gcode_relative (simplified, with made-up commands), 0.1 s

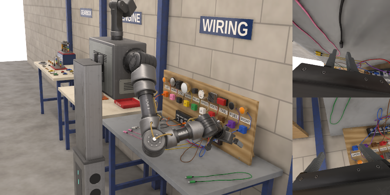R 448 -474 232, 80 22 -57, -27 96 0, 110. L 432 204 47, -7 -64 -77, 99 -10 0, 30. Base. Camera -626 -1584 865, 46 85 -27, 88 -47 3

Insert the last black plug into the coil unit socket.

T2 G91 G1 X-1.7 Y-1.1 Z-6.1 A0.1 B0.1 C2.7 S29.6
